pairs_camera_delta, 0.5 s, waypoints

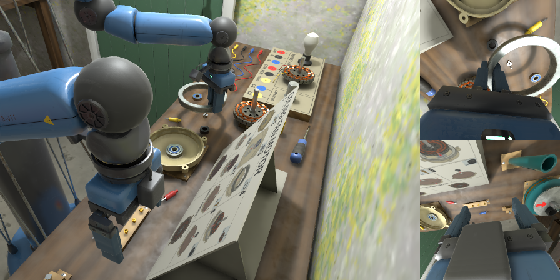R -113 124 446, -8 75 65, -38 58 -72, 94. L 15 -101 899, -8 76 65, -56 -57 60, 15. Base. Camera 1395, 8 -75 -65

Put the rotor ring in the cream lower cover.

R: position x=+0 y=+0 z=+0 rotation rx=+0.0 ry=+0.0 rz=+0.0 | L: position x=-41 y=+86 z=-103 rotation rx=+0.7 ry=-8.6 rz=-6.6 grip=-15 | base forward=+0 left=+0 turn_left=+0.0
